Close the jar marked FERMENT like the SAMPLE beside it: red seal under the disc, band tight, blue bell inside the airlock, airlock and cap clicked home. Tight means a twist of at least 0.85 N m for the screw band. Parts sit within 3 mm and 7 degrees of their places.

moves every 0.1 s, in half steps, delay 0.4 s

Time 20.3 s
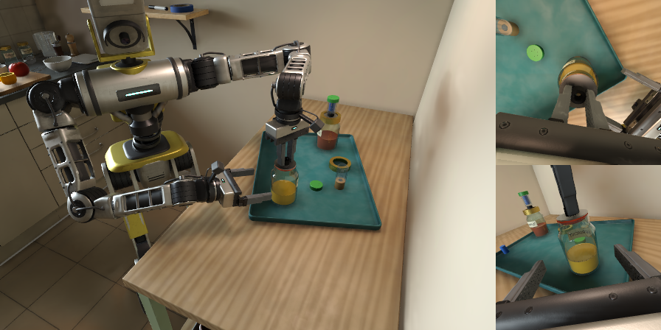C535 R508633415591517537538500407110e389640403 L525620422500600500418500443022e539568492

L500510500
L500502500501500502520
L500500500
hold
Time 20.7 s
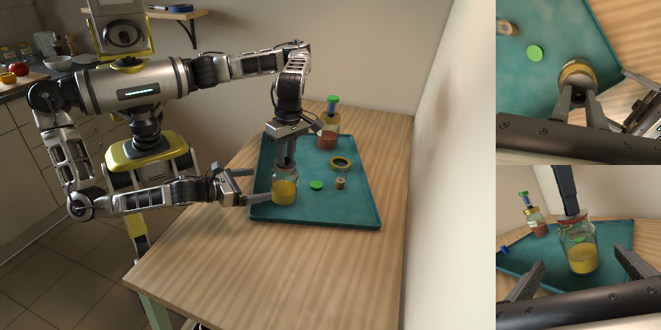C535 R508633416591517537538500407110e388640403 L525620422501600500418500443022e539567492

hold
hold
L500494500
L501486502500498500500
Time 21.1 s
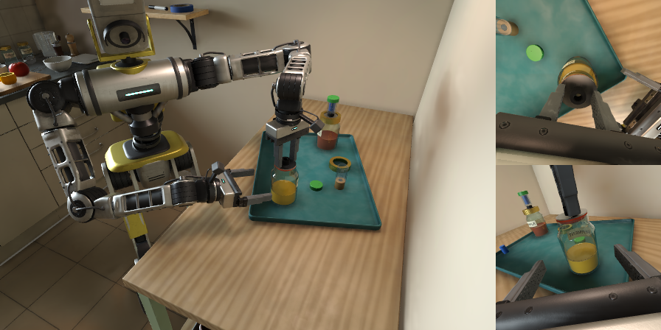C535 R509633415591517537538500407110e388640403 L525620421500600500418500443042e539567492

L507462506500490500500
L520446515500478500500
L543454534500470500500
L565476550500466500500
L580502559500464500500
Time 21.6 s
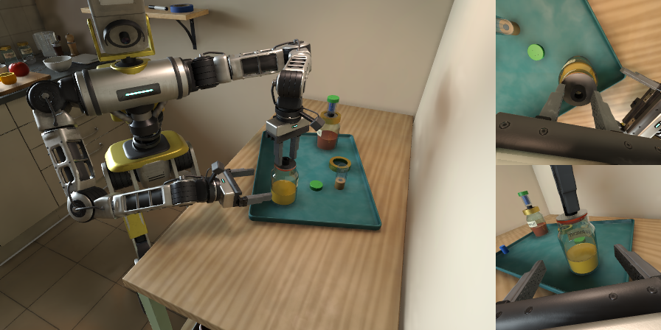C535 R509633415591517537538500407110e389640403 L525617422500600500419500442042e538567492

L584522562500462500500
L584538564502462499500
L582546563502462499511
L580550559500462500500
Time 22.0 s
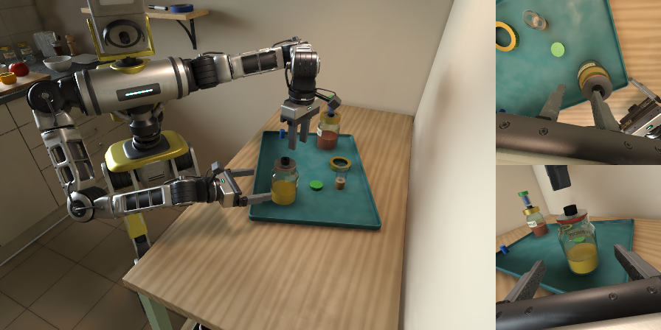C535 R509633415591517537538500407110e388640403 L536609430500600500434500425042e538567499

L577552558499460498523
L577556558501460497500
L575560557502462499514
L569562553500464500500
